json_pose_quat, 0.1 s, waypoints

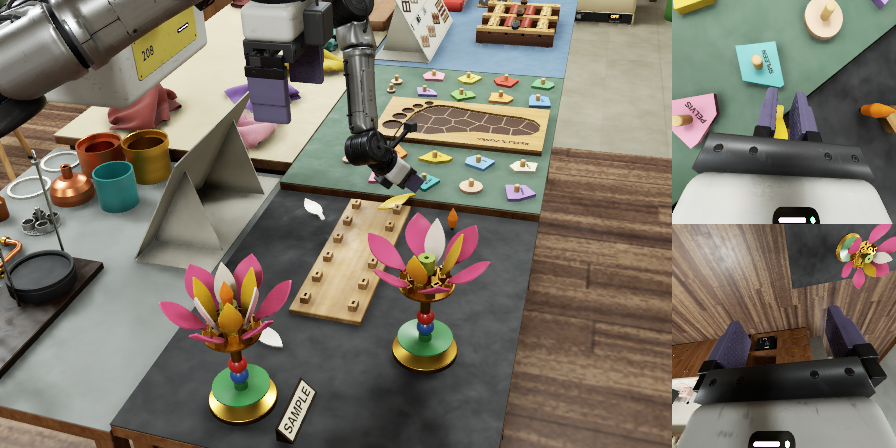R 469 -389 650, 0 0 -100, 0 100 0, 94. L 420 431 61, 51 49 -71, 69 -72 0, 19. Base. Camera 761 -1086 975, -28 78 -55, 95 31 -5
{"right": {"position": [0.469, -0.389, 0.650], "rotation": [0.000, 0.000, 1.000, 0.000], "gripper": 0.094}, "left": {"position": [0.420, 0.431, 0.061], "rotation": [0.144, -0.856, -0.346, -0.356], "gripper": 0.019}, "base": [0.000, 0.000, 0.000]}

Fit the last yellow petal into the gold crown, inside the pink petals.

{"right": {"position": [0.469, -0.388, 0.650]}, "left": {"position": [0.420, 0.431, 0.054]}}
